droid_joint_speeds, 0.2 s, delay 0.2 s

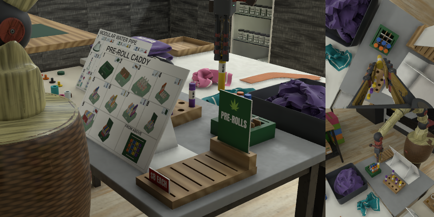R joints -16 34 17 71 0 58 -119, 708 196 255, 0 0 -100, -71 -71 0, 20. Torso joints 330. Base. Camera -61 -1024 598, 39 85 -35, 91 -42 0

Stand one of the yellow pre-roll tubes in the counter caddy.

[0.23, 0.24, -0.13, -0.31, 0.00, 0.20, -0.24, 0.89, 0.000, 0.000, 0.000, 0.00]
